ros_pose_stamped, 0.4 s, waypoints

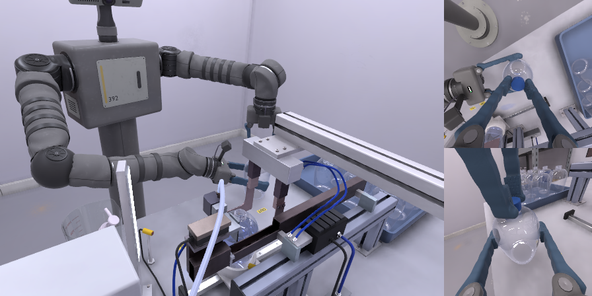R 588 182 70, 51 80 -31, 85 -53 0, 89. L 586 177 151, 1 0 -100, 77 63 1, 30. Camera 1012 -470 564, -60 66 -45, 72 69 5
right_pose: {position: {x: 0.5885, y: 0.1819, z: 0.0696}, orientation: {x: -0.709, y: -0.392, z: -0.514, w: 0.283}}
right_gripper: {position: 0.0893}
left_pose: {position: {x: 0.5864, y: 0.1773, z: 0.1505}, orientation: {x: 0.428, y: 0.904, z: 0.004, w: 0.002}}
left_gripper: {position: 0.0297}

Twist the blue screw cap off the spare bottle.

right_pose: {position: {x: 0.5882, y: 0.1813, z: 0.0675}, orientation: {x: -0.710, y: -0.393, z: -0.513, w: 0.280}}
right_gripper: {position: 0.0817}
left_pose: {position: {x: 0.5864, y: 0.1773, z: 0.1500}, orientation: {x: 0.290, y: 0.957, z: 0.000, w: 0.003}}
left_gripper: {position: 0.0419}
